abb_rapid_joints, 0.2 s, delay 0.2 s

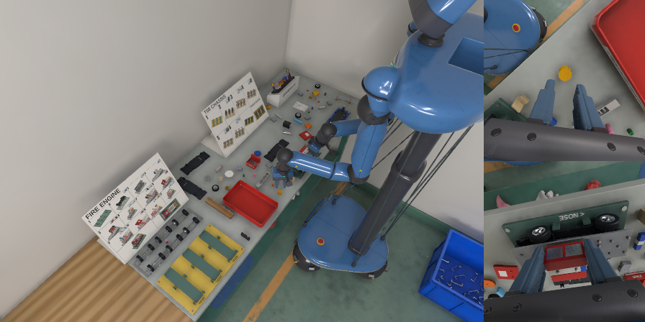R joints -58 -3 103 -13 -92 57, 316 70 84, 26 0 -97, 0 100 0, 55. L joints 21 -12 110 0 -98 -71, 340 316 64, 0 0 -100, 77 64 0, 29. Torso joints 799. Base. Camera -78 1191 1444, 38 -50 -78, -80 -60 0
T_ROB_R: MoveAbsJ [-58.1,-3.0,103.4,-12.8,-92.3,56.9], vmax, fine, tool0;
T_ROB_R: g_MoveTo 55.0;
T_ROB_L: MoveAbsJ [21.2,-12.2,110.1,0.0,-98.0,-71.2], vmax, fine, tool0;
T_ROB_L: g_MoveTo 29.0;
Set_torso [799.2];
Set_base [0.0,0.0,0.0];

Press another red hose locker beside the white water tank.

T_ROB_R: MoveAbsJ [-57.9,-3.0,101.0,-12.7,-90.0,57.3], vmax, fine, tool0;
T_ROB_R: g_MoveTo 45.6;
T_ROB_L: MoveAbsJ [21.3,-12.0,109.8,0.1,-98.0,-71.3], vmax, fine, tool0;
Set_base [0.0,-0.1,0.0];
